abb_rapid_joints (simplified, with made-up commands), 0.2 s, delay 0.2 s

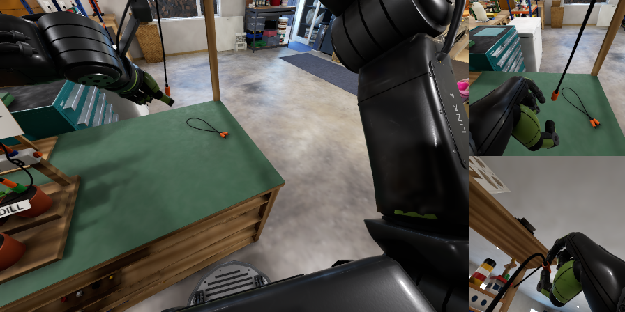R joints 123 8 -76 53 -3 -43 78, 655 -47 734, 100 0 0, 0 0 100, 2, tips 19 33 107, 20 57 108, 6 45 62, -10 43 56, -22 42 51. L joints 132 36 -112 113 73 -67 128, 529 83 283, 34 -46 -82, -83 -56 -3, 20, tips 17 -22 107, 17 -71 108, 6 -43 74, -10 -40 66, -21 -39 59. Torso joints 376. Base. Camera 100 -15 493, 65 -14 -74, -21 -98 0
T_ROB_R: MoveAbsJ [123.3,8.4,-75.5,52.5,-2.6,-43.3,77.6], v10, fine, tool0;
T_ROB_R: g_MoveTo 2.5;
T_ROB_R: Set_thumb [18.6,33.5,106.5];
T_ROB_R: Set_index [19.5,56.6,108.3];
T_ROB_R: Set_middle [6.4,45.3,62.5];
T_ROB_R: Set_ring [-9.9,43.1,55.8];
T_ROB_R: Set_little [-22.0,42.3,50.5];
T_ROB_L: MoveAbsJ [132.1,35.6,-111.6,112.6,73.0,-67.0,127.9], v10, fine, tool0;
T_ROB_L: g_MoveTo 20.1;
T_ROB_L: Set_thumb [16.7,-22.3,106.6];
T_ROB_L: Set_index [16.7,-71.4,107.6];
T_ROB_L: Set_middle [6.2,-43.4,74.4];
T_ROB_L: Set_ring [-9.5,-40.2,65.9];
T_ROB_L: Set_little [-21.2,-38.5,59.2];
Set_torso [375.9];
Set_base [0.0,0.0,0.0];

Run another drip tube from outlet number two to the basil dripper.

T_ROB_R: MoveAbsJ [123.3,8.4,-75.5,52.6,-2.6,-43.3,77.6], v10, fine, tool0;
T_ROB_R: g_MoveTo 0.0;
T_ROB_R: Set_thumb [19.6,39.7,103.3];
T_ROB_R: Set_index [20.4,48.1,103.6];
T_ROB_R: Set_middle [6.5,45.4,62.4];
T_ROB_R: Set_ring [-10.0,43.3,55.6];
T_ROB_R: Set_little [-21.7,42.3,50.4];
T_ROB_L: MoveAbsJ [128.9,35.7,-113.6,118.3,60.6,-65.6,147.5], v150, fine, tool0;
T_ROB_L: g_MoveTo 20.5;
T_ROB_L: Set_thumb [16.7,-22.2,106.6];
T_ROB_L: Set_index [16.6,-72.0,107.7];
T_ROB_L: Set_middle [6.2,-43.4,74.5];
T_ROB_L: Set_ring [-9.5,-40.6,65.3];
T_ROB_L: Set_little [-20.6,-38.7,58.5];
Set_base [-0.1,0.2,0.0];
